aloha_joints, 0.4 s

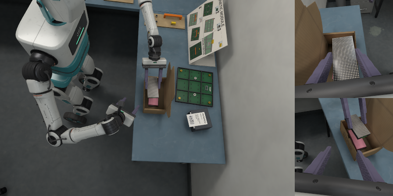R joints 29 45 -7 108 -90 94 -41, 464 -205 192, 19 68 -71, 96 -27 0, 71. L joints 93 26 -107 86 -69 33 -24, 556 -49 137, 21 -66 -72, -95 -31 1, 63. Torso joints 370. Base. Camera 506 -547 1259, 3 35 -94, 96 24 12
[1.618, 0.456, -1.865, 1.503, -1.203, 0.570, -0.419, 0.49, 0.511, 0.782, -0.125, 1.882, -1.573, 1.634, -0.711, 0.55, 0.370, 0.000, 0.000, 0.000]

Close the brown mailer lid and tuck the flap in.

[1.547, 0.402, -1.809, 1.393, -1.154, 0.620, -0.569, 0.43, 0.510, 0.782, -0.124, 1.880, -1.572, 1.634, -0.712, 0.55, 0.370, 0.000, 0.000, 0.000]
